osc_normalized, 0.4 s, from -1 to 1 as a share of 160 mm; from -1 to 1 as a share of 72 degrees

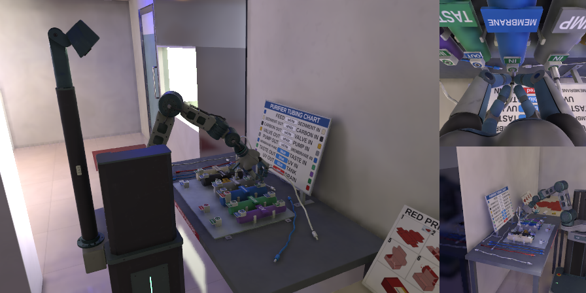R 65 -597 125, 0 -60 -80, 71 -56 43, 14, tips 0 -17 158, 17 0 157, 0 16 157, -17 0 158. Base. Camera -1115 132 728, 87 -38 -32, -41 -91 -2

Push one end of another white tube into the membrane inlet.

[-0.001, 0.001, 0.003, 0.000, 0.000, 0.000, 1.00, 0.000, -0.027, 0.002, 0.005, 0.000, -0.003, 0.000, -0.032, 0.004, 0.026, 0.000, -0.003, 0.000, 0.000, 0.000]
